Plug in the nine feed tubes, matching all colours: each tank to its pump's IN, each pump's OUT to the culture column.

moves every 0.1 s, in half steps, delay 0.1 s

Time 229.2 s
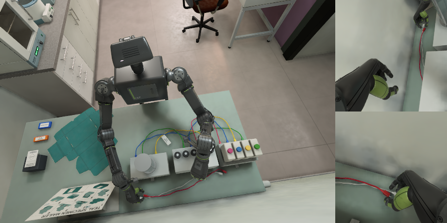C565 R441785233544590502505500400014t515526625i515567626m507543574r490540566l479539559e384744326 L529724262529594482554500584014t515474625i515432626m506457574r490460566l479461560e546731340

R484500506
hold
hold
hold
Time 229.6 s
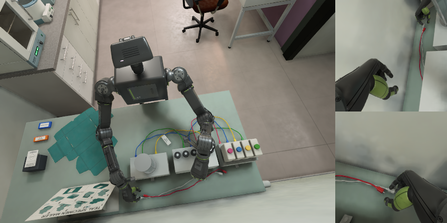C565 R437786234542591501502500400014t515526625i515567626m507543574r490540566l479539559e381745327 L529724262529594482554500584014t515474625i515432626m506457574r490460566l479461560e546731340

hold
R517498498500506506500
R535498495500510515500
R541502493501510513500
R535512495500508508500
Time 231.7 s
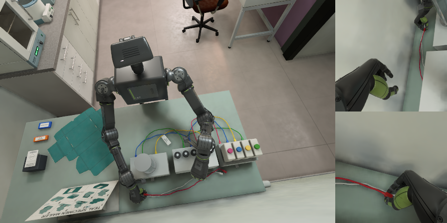C565 R445790232534594498495500400005t515528625i516553626m507543574r490540566l479539559e391745325 L529724262529594482554500584014t515474625i515432626m506457574r490460566l479461560e546731340

Rt502518495i503483494
Ri503483493m500500497r500500497l501501497
Ri503483493m500500497r500500497l501500497
Ri502483493m500500497l500500498
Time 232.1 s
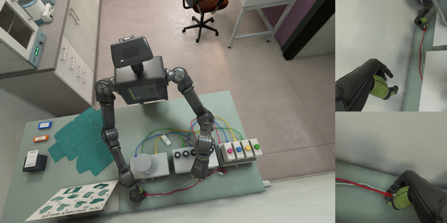C565 R445790232534594498495500400003t515530625i518552626m507543571r490540563l479539556e391745325 L529724262529594482554500584014t515474625i515432626m506457574r490460566l479461560e546731340

Rm500500497r500500497l500500498
hold
Rm500500497r500501497l500501498
R499498504
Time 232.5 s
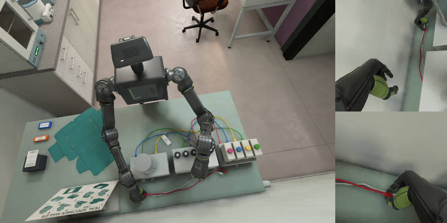C565 R445791232534594498495500400003t514530625i518552626m507543567r490540560l479539554e391745325 L529724262529594482554500584014t515474625i515432626m506457574r490460566l479461560e546731340

R499498510506500500500m500500497r500501498l500501498
R499498518513500499500
R501496521513500499500m500501498r499501498l500501499
R499496518512500501500
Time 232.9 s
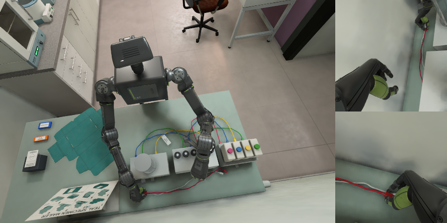C565 R445790234535594504495506400003t514530625i518552626m507544564r490541557l479541552e391744325 L529724262529594482554500584014t515474625i515432626m506457574r490460566l479461560e546731340

R499498512508500500500
Rm500501499r500502499l500501500
hold
hold
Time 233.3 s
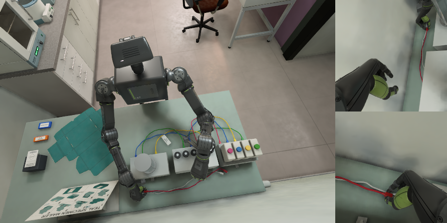C565 R445790236534594508495511401004t514530625i518552626m507545563r490543556l478542551e391744324 L529724262529594482554500584014t515474625i515432626m506457574r490460566l479461560e546731340

hold
R499496502
R500484500t503524492i503476489m500500501
R501470498t504529489i504472486
R499462496i504471485
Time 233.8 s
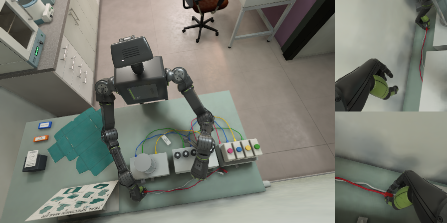C565 R446789236534594508495511401004t514530625i518552626m507545563r490543556l478542551e391744324 L529724262529594482554500584014t515474625i515432626m506457574r490460566l479461560e546731340

R499464496
R499476498t505529489m500500499
hold
hold
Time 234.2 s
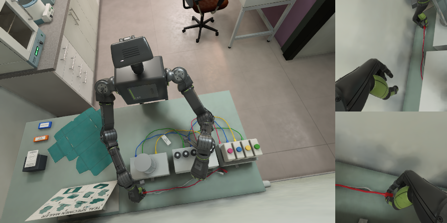C565 R446783235534594508495511401003t512531624i517552626m507545563r490543556l478542551e391742322 L529724262529594482554500584014t515474625i515432626m506457574r490460566l479461560e546731340

hold
hold
R499468502
R500436500e490478483
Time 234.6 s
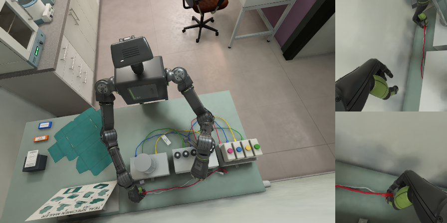C565 R446782235534594508495511401003t511531624i517552626m507545562r490543556l478542551e391742322 L529724262529594482554500584014t515474625i515432626m506457574r490460566l479461560e546731340

R499412498
R498400499
R501392498
R501392498
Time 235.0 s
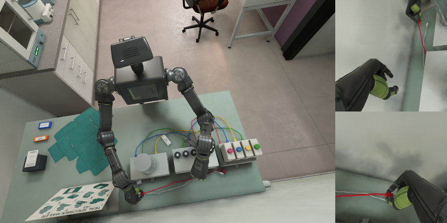C565 R446763234534594508495510401003t511531624i517552626m507545562r490543556l478542551e388737318 L529724262529594482554500584014t515474625i515432626m506457574r490460566l479461560e546731340

R499392498t508529489
R499390498
R500392500
R500392500498500499500
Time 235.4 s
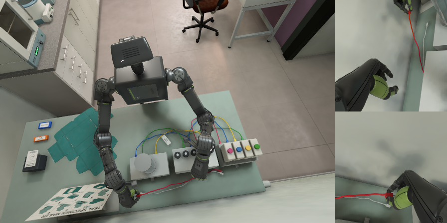C565 R446739233534594508495510401003t511531624i517552626m507545562r490543556l478542551e389727312 L529724262529594482554500584014t515474625i515432626m506457574r490460566l479461560e546731340

R504392501494500498500
R507392504490498499500
R515398512482494499500t509529489e502458486
R526404518471492498500
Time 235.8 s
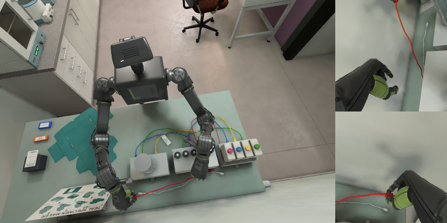C565 R447718233535594504495506400003t511531624i517552626m507545562r490543556l478542551e392715307 L529724262529594482554500584014t515474625i515432626m506457574r490460566l479461560e546731340

R543414518468492497500
R557422518468490497500
R569426515470492496500e517470492
R575428512472492496500e521462491
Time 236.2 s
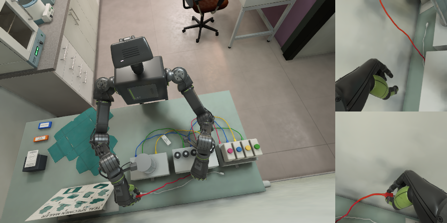C565 R458697236537591483502480402003t512531624i517552626m507545562r490543556l478542551e394710306 L529724262529594482554500584014t515474625i515432626m506457574r490460566l479461560e546731340

R574426510474492497500e538460492
R575426508474494497500e547462494
R575426508474494497500
R574426510474494497500
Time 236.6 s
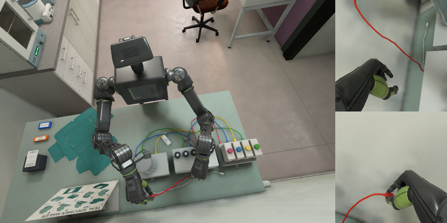C565 R475681237540586467507461408003t512531624i517552626m507545562r490543556l478542551e401701304 L529724262529594482554500584014t515474625i515432626m506457574r490460566l479461560e546731340

R574428510474494497500
R572426509474492497500
R564420509472492496500t510529489i505472486e526444503 Le497500497
R553414510468492495500e503432503
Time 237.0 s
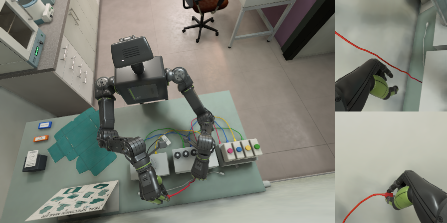C565 R493665238543577453511444418003t512531624i517552626m507545562r490543556l478542551e413693304 L529724262529594482554500584014t515474625i515432626m506457574r490460566l479461560e546731340

R531406506466492495500e501442504
R515402506466492495500e505456505
R505400505464490496500
R498400506464490496500
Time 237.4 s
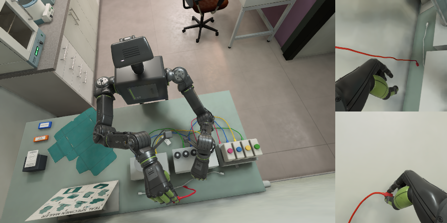C565 R500644239548562438514424436003t514530625i517552626m507545562r490543556l478542551e414680305 L529724262529594482554500584014t515474625i515432626m506457574r490460566l479461560e546731340

R495402505464490494500
R495402505464490494500t506530488
R495406505464492496500e500464508
R495412509466492497500e493454511
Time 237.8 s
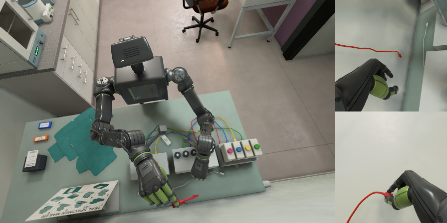C565 R500621239555542427516410460003t515530625i517552626m507545562r490543556l478542551e414673306 L529724262529594482554500584014t515474625i515432626m506457574r490460566l479461560e546731340

R491424533472492496500e484466506
R486438560478494496500e482486499
R486464573e480502497
R486488573496500499500e481508495
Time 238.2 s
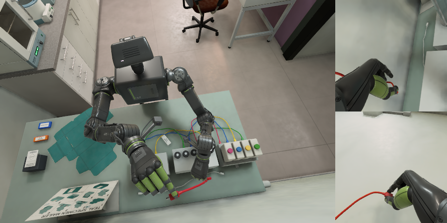C565 R499606247559526423516404479003t514530625i517552626m507545562r490543556l478542551e410666308 L529724262529594482554500584014t515474625i515432626m506457574r490460566l479461560e546731340

R488498573e481508495
R487500571e480504497
R487498571t505529489
R489498572
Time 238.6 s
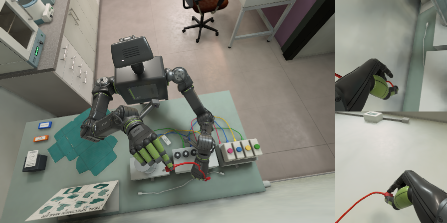C565 R497606263559526423515403480003t514530625i517552626m507545562r490543556l478542551e405667307 L529724262529594482554500584014t515474625i515432626m506457574r490460566l479461560e546731340

R488498573
R488498573
R486496573
R487496571e495484505
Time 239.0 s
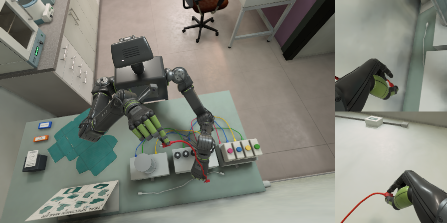C565 R495606278559526423515403480003t513531625i517552626m507545562r490543556l478542551e404667307 L529724262529594482554500584014t515474625i515432626m506457574r490460566l479461560e546731340

R489498572e495484505
R490498568e500482506
R492498544e501492502
hold
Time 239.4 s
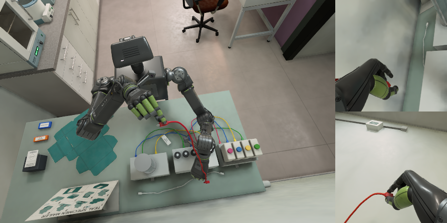C565 R493606292559526423515403480003t513531625i517552626m507545562r490543556l478542551e403663308 L529724262529594482554500584014t515474625i515432626m506457574r490460566l479461560e546731340

hold
hold
hold
hold
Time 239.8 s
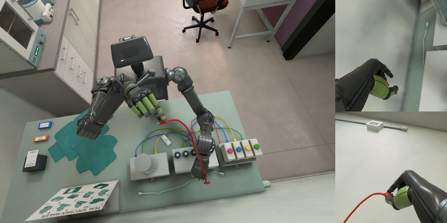C565 R493606293559526423516403479003t513531625i517552626m507545562r490543556l478542551e403663308 L529724262529594482554500584014t515474625i515432626m506457574r490460566l479461560e546731340

R495496505
R494496507
R495498505
hold
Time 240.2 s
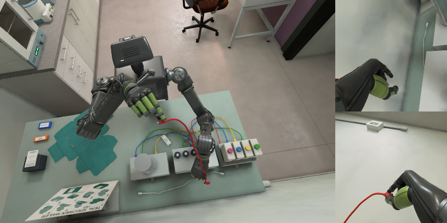C565 R493606294559526423516403479003t513531625i517552626m507545562r490543556l478542551e403662308 L529724262529594482554500584014t515474625i515432626m506457574r490460566l479461560e546731340

hold
hold
L496496530500504500500
L494496559500510500500
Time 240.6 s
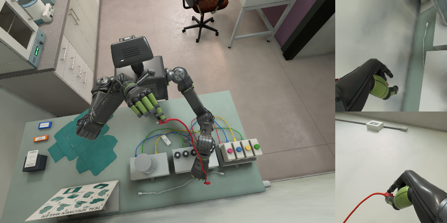C565 R493606293559526423516403479003t513531625i517552626m507545562r490543556l478542551e403663308 L529724262529594482554500584014t515474625i515432626m506457574r490460566l479461560e546731340

L495498571500512500500e529518537
L496498574500512500500e546506544
L496498574500512500500e559494551
L495498573502512501500e563486557
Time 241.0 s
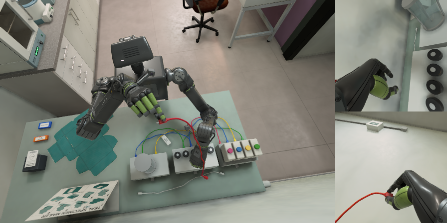C565 R492606294559526423516403479003t513531625i517552626m507545562r490543556l478542551e403663308 L529724276527594479561500579014t515474625i515432626m506457574r490460566l479461560e552734348

L495498573502512501500e563478559
L495498573502512501500e560476562
L494498575502514501500e546486560
L494496575500514500500
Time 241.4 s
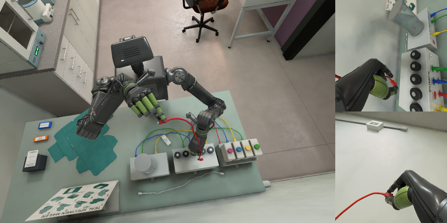C565 R493606293559526423516403479003t513531625i517552626m507545562r490543556l478542551e403663308 L528724294525594476569500573014t515474625i515432626m506457574r490460566l479461560e566730361

L497498574500512500500
L501498571502512501500
L518496563502510501500
L535496553502508501500e516504564
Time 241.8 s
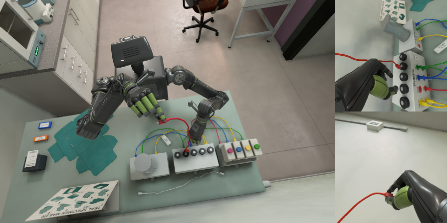C565 R492606293559526423516403479003t513531625i517552626m507545562r490543556l478542551e403663308 L529724310523594474576500565014t515474625i515432626m506457574r490460566l479461560e572729374

L553498535502506501500e508510556
L564498517
L568498508
L569498506
